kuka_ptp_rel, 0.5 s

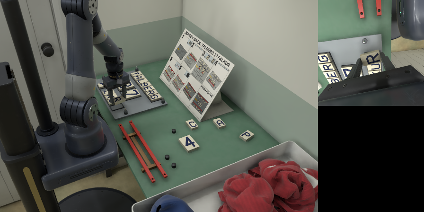R joints -44 22 119 0 39 126, 275 205 80, 0 0 -100, -99 -15 0, 55. Torso joints 480. Base. Camera -82 -910 925, 36 70 -61, 89 -46 0

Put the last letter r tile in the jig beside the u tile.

PTP_REL {A1 -3.07, A2 5.48, A3 -0.96, A4 -0.28, A5 -4.35, A6 11.02}
GRIP(45.0)
